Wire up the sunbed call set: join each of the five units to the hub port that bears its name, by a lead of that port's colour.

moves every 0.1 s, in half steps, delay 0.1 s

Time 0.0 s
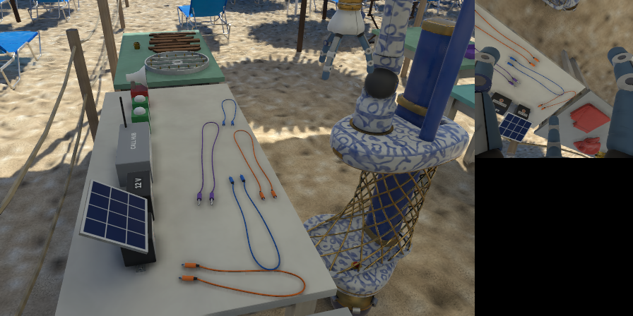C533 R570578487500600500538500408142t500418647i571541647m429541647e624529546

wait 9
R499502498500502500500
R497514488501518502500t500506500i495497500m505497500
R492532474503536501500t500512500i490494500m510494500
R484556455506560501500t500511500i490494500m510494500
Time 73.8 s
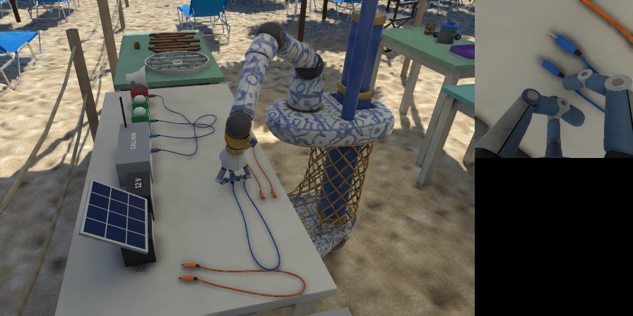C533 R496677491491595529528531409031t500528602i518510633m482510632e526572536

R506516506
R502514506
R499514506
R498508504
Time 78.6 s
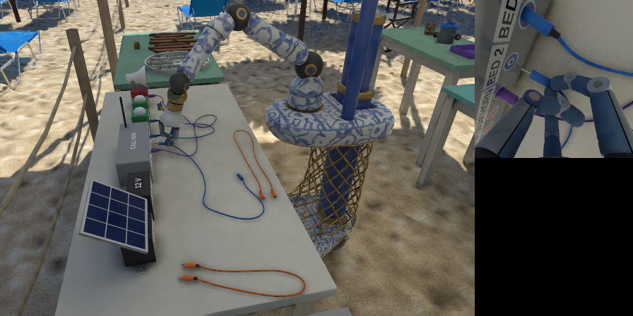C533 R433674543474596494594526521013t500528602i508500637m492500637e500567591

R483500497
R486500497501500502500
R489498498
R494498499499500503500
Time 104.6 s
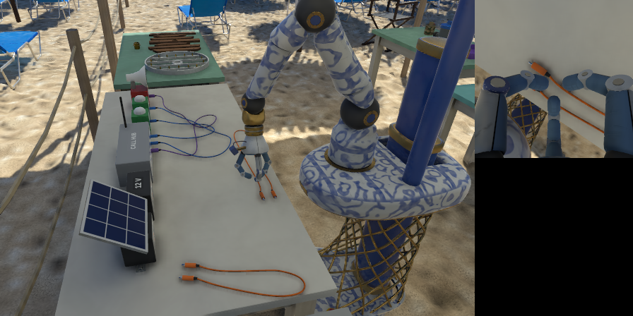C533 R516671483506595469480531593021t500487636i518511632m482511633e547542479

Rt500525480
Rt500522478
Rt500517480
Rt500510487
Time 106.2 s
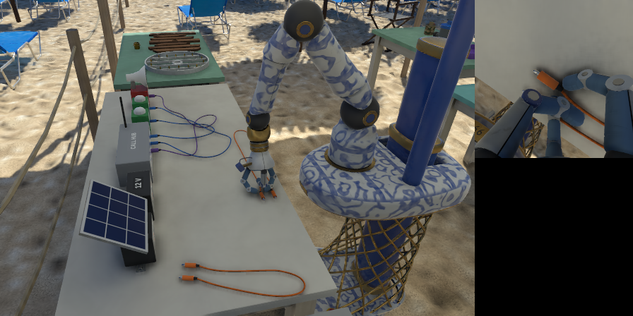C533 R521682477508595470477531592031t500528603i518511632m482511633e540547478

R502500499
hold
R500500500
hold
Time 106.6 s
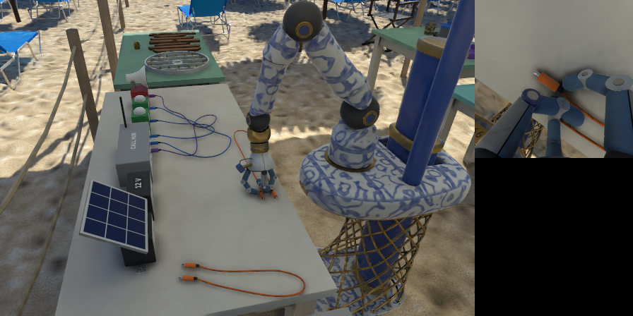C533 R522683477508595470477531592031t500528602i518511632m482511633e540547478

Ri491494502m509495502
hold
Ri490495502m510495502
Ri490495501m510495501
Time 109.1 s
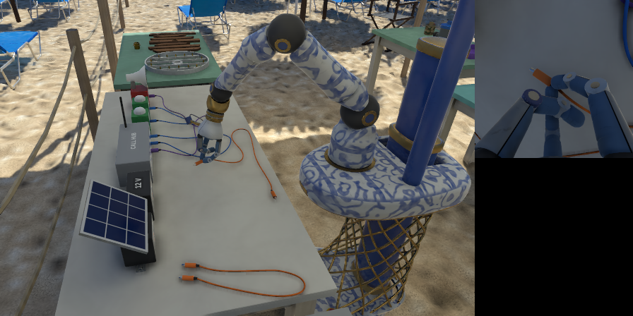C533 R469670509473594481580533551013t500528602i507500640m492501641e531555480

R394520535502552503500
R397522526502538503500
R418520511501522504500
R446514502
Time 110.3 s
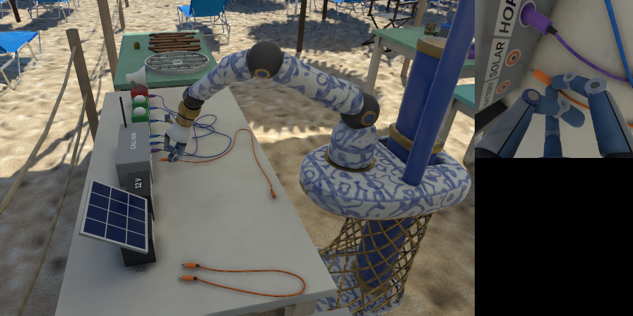C533 R440674517459591492589541518013t500528602i507500640m492501641e518572480

R490494499498502508500
hold
hold
R497500499
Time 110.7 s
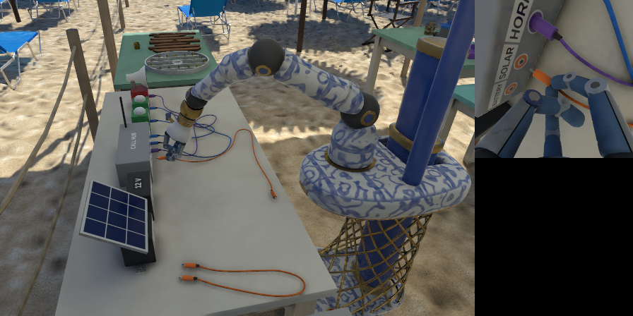C533 R438673517454589492587546516013t500528602i507500640m492501641e519570481

R493500497
R489500495501500497500
R488498496
R485498496500502500500
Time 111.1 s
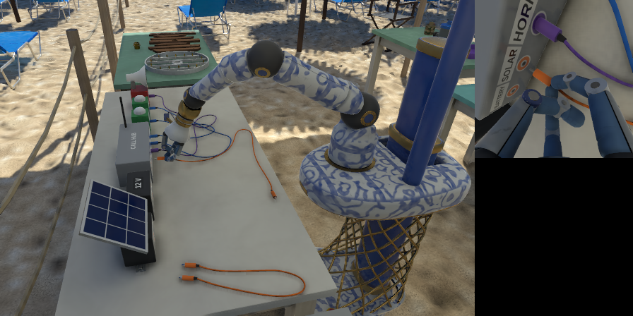C533 R437673516456589492588545516013t500528602i507500640m492501641e519571480

R485500496
R488500496
R492500498
R494498499
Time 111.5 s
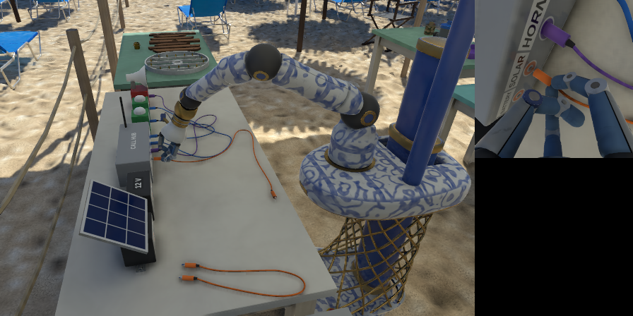C533 R434673516455589492588545515013t500528602i507501640m492501641e518573480

R494498499
R496496498
R497494499
R497494499
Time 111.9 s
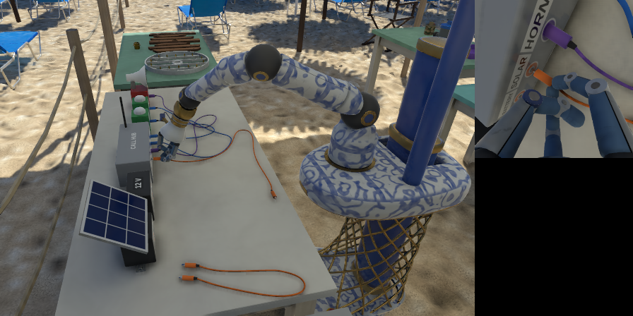C533 R434672516455589492588545515013t500528602i507502641m492502641e517574480

R496494498
hold
hold
R497498499t500500501
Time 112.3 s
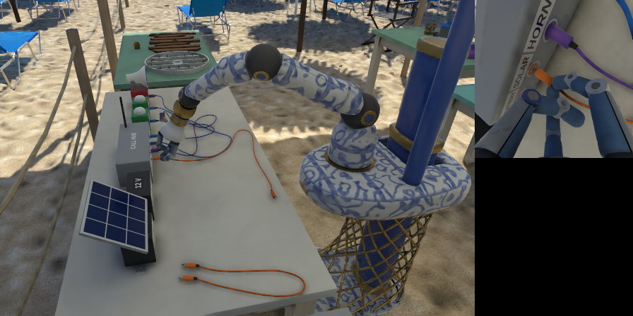C533 R433672516455589492588545515013t500528602i507502641m492503641e518573480

hold
Rt500500499
R492498498
R489496498
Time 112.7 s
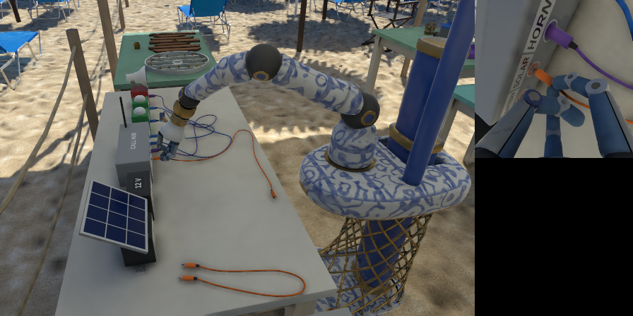C533 R433672516455589492588545515014t500528602i507502641m492503641e518573480

R486494497
R486494497
R485494496
R484496494
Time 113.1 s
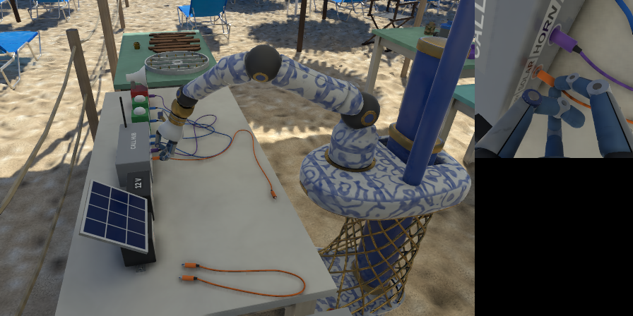C533 R432671516456589492588545515016t500528601i508505642m492507642e517574480

R482496495
R482498495
R482496495
R481498493
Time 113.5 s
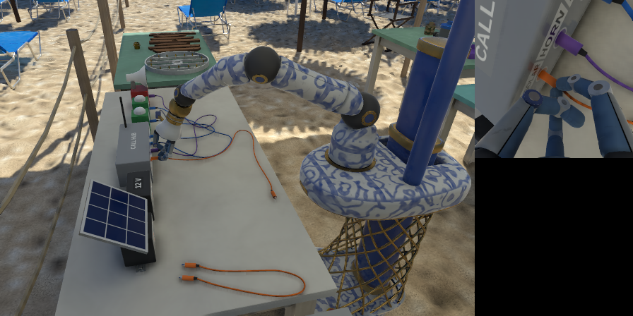C533 R430670515456589492588545515018t500528601i507508642m492509643e517575480

R478500493
R478500493
R478502493t500500501
hold
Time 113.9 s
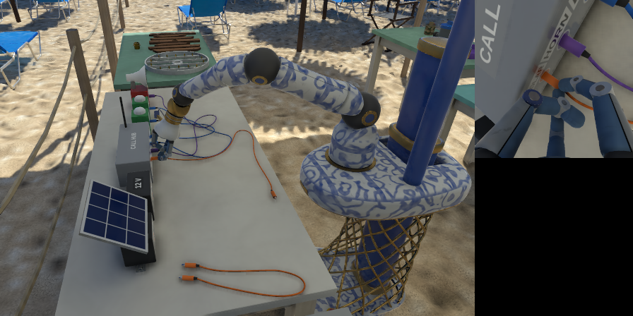C533 R429670515456590493588544515023t500528601i507512642m491513643e516576480

hold
R492504496t500489516i493491489m509490488
R501504497t500467529i497493487m504491486
R507500500t500464526i502495485m499494484
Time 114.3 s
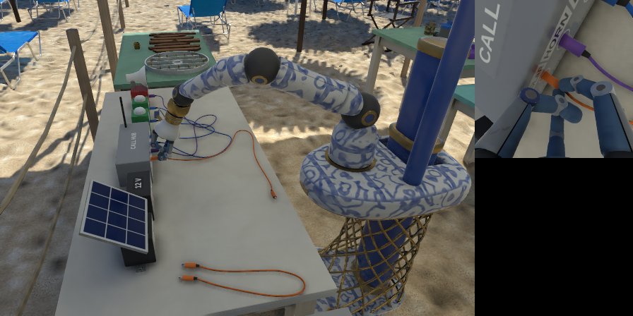C533 R429670515456590493588545515018t500522611i509511640m492512641e516576480

R514490503t500469515i508498486m493497486
R526484507498500508500t500471509i509501492m491500492
R537478509497498514500t500478506i507503502m493503502
R546474510498494508500t500489502i503503506m496503506
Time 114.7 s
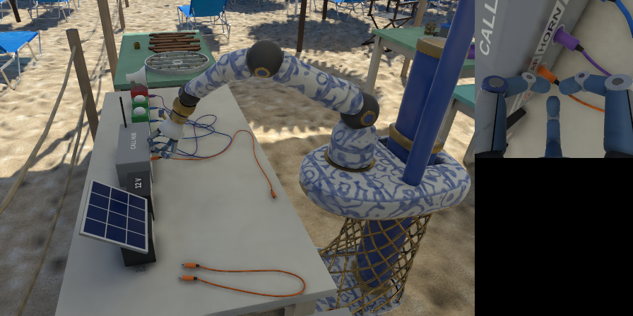C533 R433668516452587492586549515020t500482632i516508626m484507626e518571480

R553476510500486500500t500500499e527460511
R577482511501466494500m500501503e528462520
R602484516503448493500t500503499i500500501e530458533
R615490517504436492500
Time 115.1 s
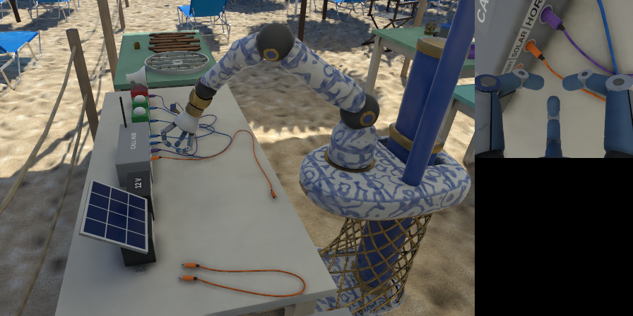C533 R447663518453587484581550530026t500478632i518510632m482510632e525561484

R615498514505432489500
R614504512505430489500
R614506512506428491500
R612510512507426493500
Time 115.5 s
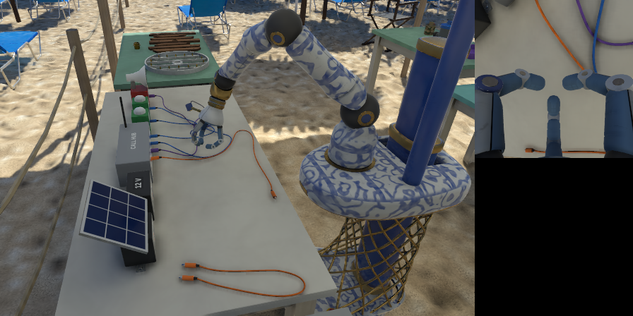C533 R472663520469590468559544568026t500479632i518510632m482510633e531554492

R610512510509426492500
R610514510510426493500e510492508
R610516510511426495500
R604520507509430496500
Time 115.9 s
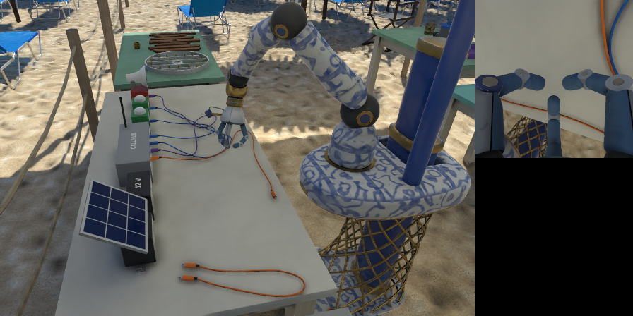C533 R496666522491593464516537591026t500479632i518510632m482510633e534551496

R595522506509436496500
R574524506508450497500
R547520505506466498500
R523514502
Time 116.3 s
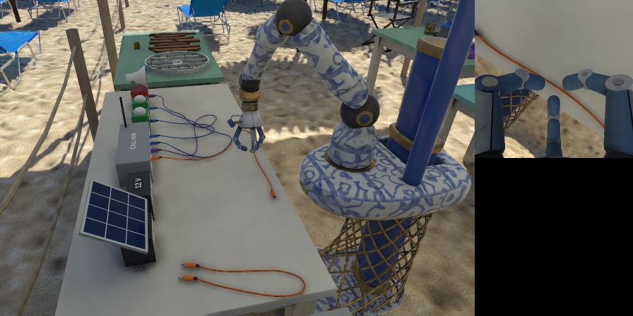C533 R514670523505595469478531592026t500479632i518510632m482510633e537548497

R507504500501494497500
hold
hold
hold
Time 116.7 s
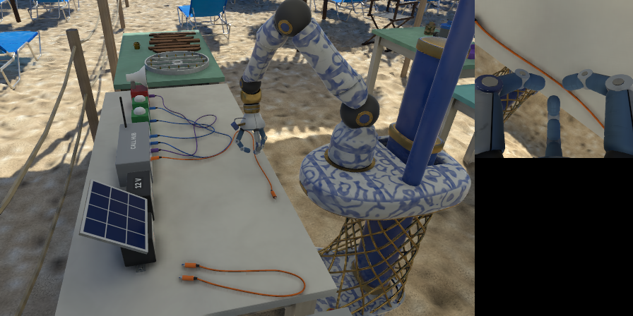C533 R516671523507595470474531591026t500479632i518510632m482510633e537549497

B500506500
B500517500
B500528500
B500538500
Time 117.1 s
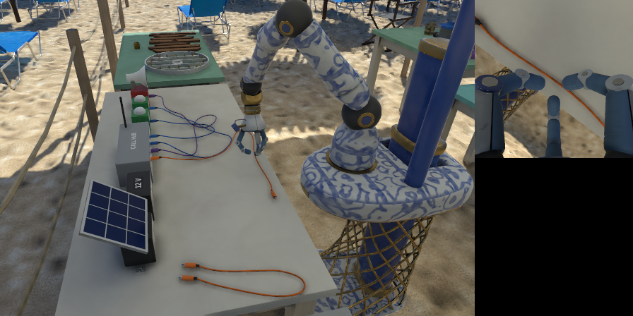C533 R517671519507595470474531591026t500479632i518510632m482510633e537549494

R500500500 B500545500
B500549500
B499549500
B499547500
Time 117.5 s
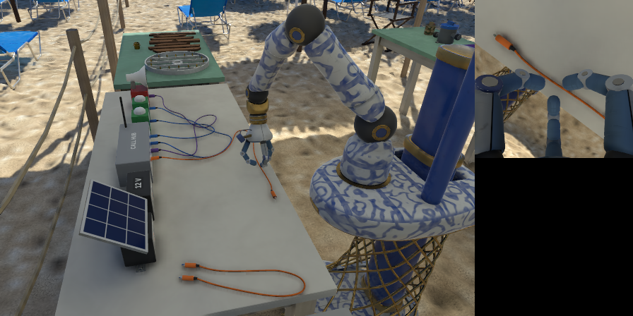C533 R522671500507595470474531591026t500479632i518510632m482510633e541549477

B500542500
B500533500
B500523500
B500512500
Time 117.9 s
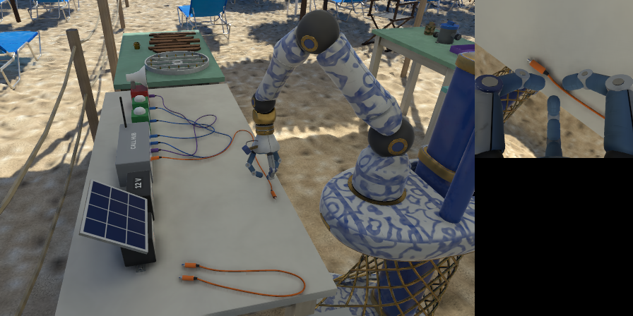C533 R526671484507595470474531591026t500479632i518510632m482510633e546549459

hold
hold
hold
hold
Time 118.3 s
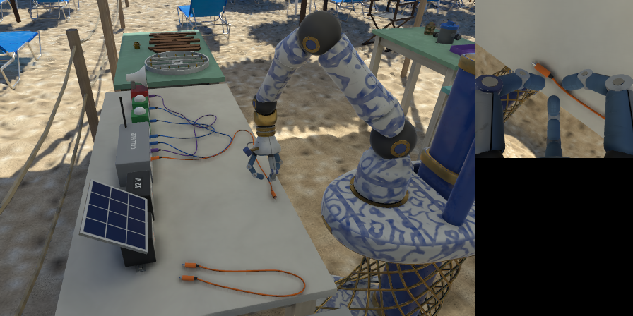C533 R526671483507595470474531591026t500479632i518510632m482510633e547549456

hold
hold
Rt500510504
Rt500515504
Rt500521495
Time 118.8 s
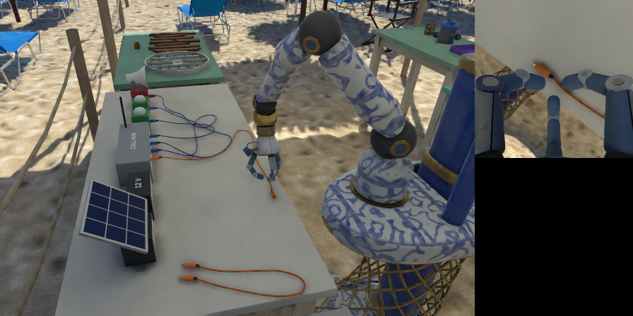C533 R526671483507595470474531591025t500481634i518510632m482510633e547549456

Rt500526483
Rt500525481
Rt500522478
Rt500517480
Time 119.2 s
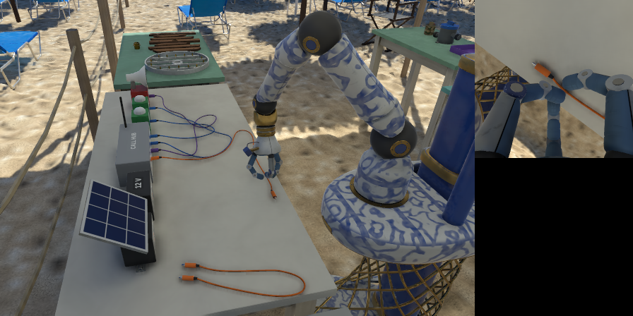C533 R526671483507595470474531591019t500511622i518510632m482510633e547549456

Rt500511487
Rt500505494
hold
hold
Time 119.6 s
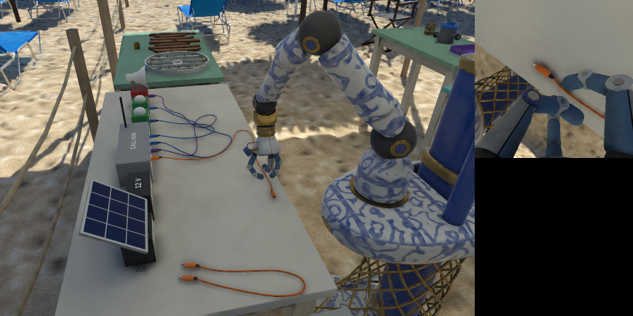C533 R526671483507595470474531591030t500528603i518510632m482510633e547549456

R505508497
R511520491500502500500
R515532487501504497500
R517538486
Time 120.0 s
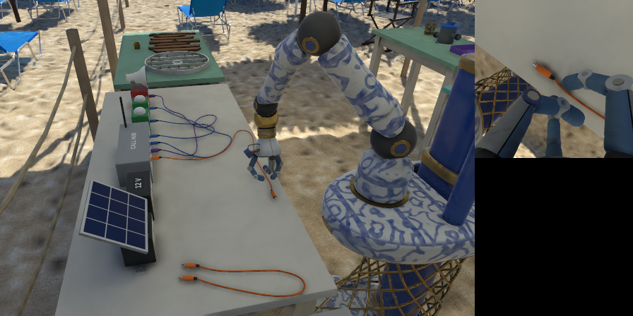C533 R527673482507595470474531591031t500528602i518510632m482510633e546549457

R514534488
R510524493500502500500
R504518495
R501514494
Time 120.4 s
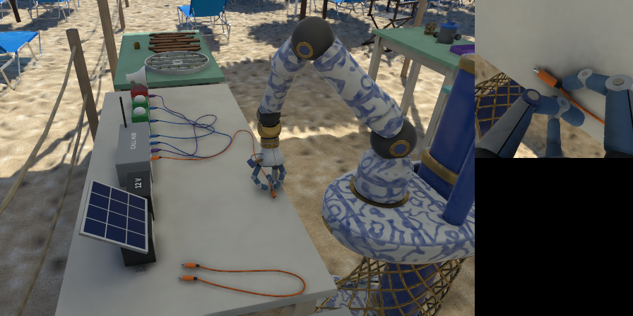C533 R530680479508595470476531592031t500528603i518510632m482510633e543552458

R501508497
R502502499
hold
hold
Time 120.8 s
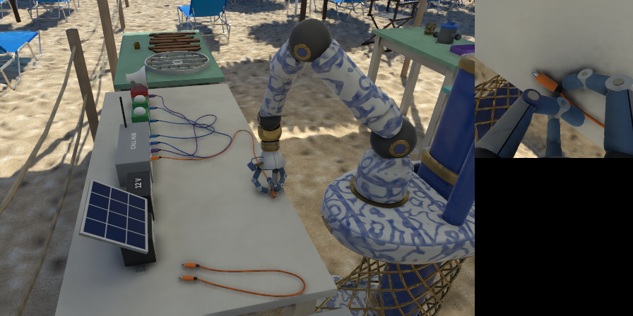C533 R530682479508595470477531592031t500528602i518510632m482510633e542553458

Ri490495502m510495502
hold
Ri490494502m510494501
Ri488493497m512493496
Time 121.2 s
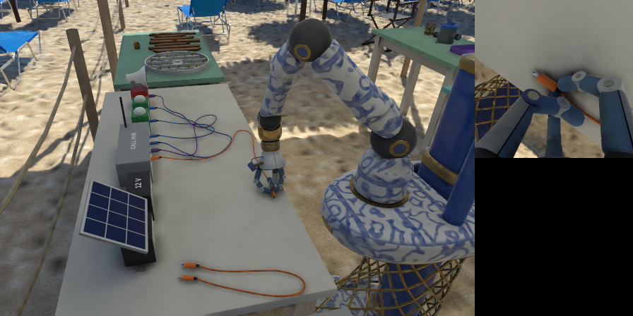C533 R530682479508595470477531592020t500528603i511507635m489506635e542553458

Ri488493496m513493495
Ri486494494m514494494
Ri485496493m515496493
hold
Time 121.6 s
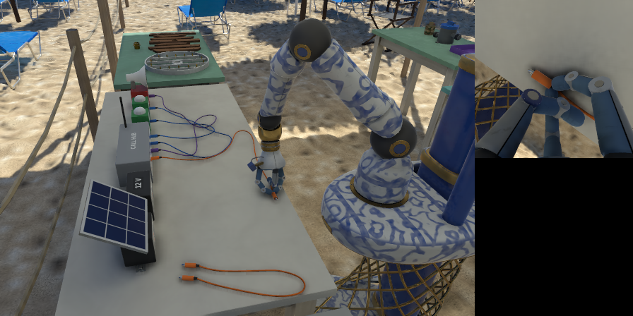C533 R530682479508595470477531592014t500528602i508500637m492500637e542553458

hold
R497480495t500500499m515498491
R488456486500504500500
R467440465500518500500
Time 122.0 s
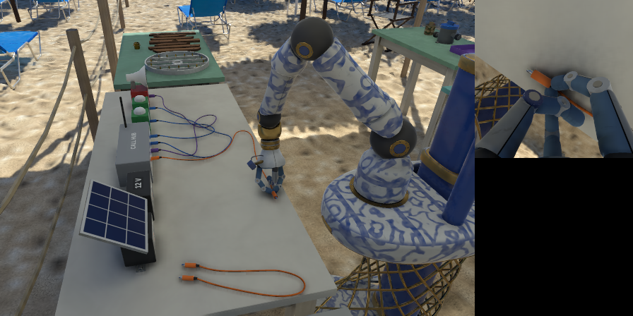C533 R530679478508595470477531592013t500528602i508500637m492500637e543552457

R443440444500536500500
R429454430498554501500
R424472423496566501500
R422486423496572501500
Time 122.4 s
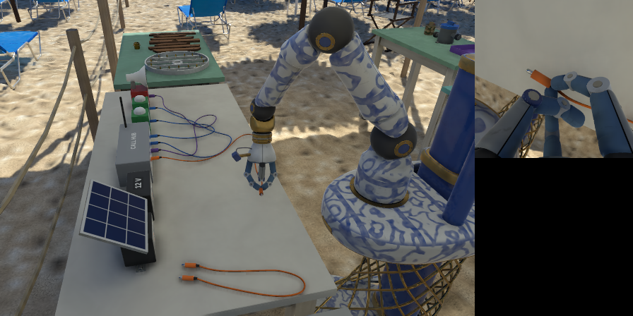C533 R517669466498595469506531595013t500528601i508500637m492500637e551545448

R422494423498574501500
R420500424499574503500
R418504425498574504500e501510441
R415508424498572504500
